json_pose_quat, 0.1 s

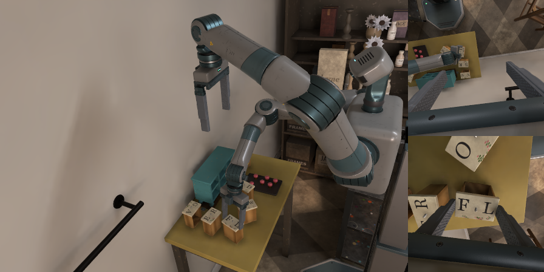R 518 255 107, 4 15 -99, -96 29 0, 87. L 467 397 743, 0 0 -100, 0 100 0, 128. Base. Camera 54 1116 1199, 46 -71 -53, -87 -48 -11
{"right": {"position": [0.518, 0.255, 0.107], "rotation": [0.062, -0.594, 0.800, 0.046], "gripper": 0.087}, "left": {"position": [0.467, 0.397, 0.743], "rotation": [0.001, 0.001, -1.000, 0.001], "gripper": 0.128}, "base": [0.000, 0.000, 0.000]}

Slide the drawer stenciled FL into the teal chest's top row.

{"right": {"position": [0.517, 0.256, 0.107], "gripper": 0.077}}
